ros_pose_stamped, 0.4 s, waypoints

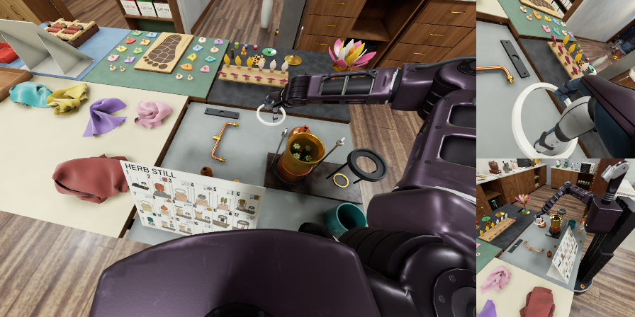R 547 -166 214, 1 1 -100, 99 16 1, 72, tips 11 2 106, 20 86 104, 6 86 106, -8 34 56, -18 33 50. Base. Camera 115 -7 667, 47 -3 -88, -7 -100 0
pose: {position: {x: 0.5471, y: -0.1659, z: 0.2136}, orientation: {x: 0.647, y: 0.762, z: 0.006, w: 0.000}}
gripper: {position: 0.0715}
thumb: {thumb_x: 0.0113, thumb_y: 0.0019, thumb_z: 0.1063}
index: {index_x: 0.0195, index_y: 0.0863, index_z: 0.1042}
middle: {middle_x: 0.0055, middle_y: 0.0859, middle_z: 0.1058}
ring: {ring_x: -0.0084, ring_y: 0.0340, ring_z: 0.0558}
little: {little_x: -0.0182, little_y: 0.0326, little_z: 0.0499}
base: {forward: 0.0000, left: 0.0000, turn_left: 0.000}

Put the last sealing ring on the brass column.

pose: {position: {x: 0.5429, y: -0.1655, z: 0.2220}, orientation: {x: 0.643, y: 0.766, z: 0.003, w: -0.004}}
gripper: {position: 0.0801}
thumb: {thumb_x: 0.0134, thumb_y: -0.0366, thumb_z: 0.0874}
index: {index_x: 0.0216, index_y: 0.0955, index_z: 0.1007}
middle: {middle_x: 0.0035, middle_y: 0.1148, middle_z: 0.0959}
ring: {ring_x: -0.0085, ring_y: 0.0338, ring_z: 0.0563}
little: {little_x: -0.0178, little_y: 0.0323, little_z: 0.0491}
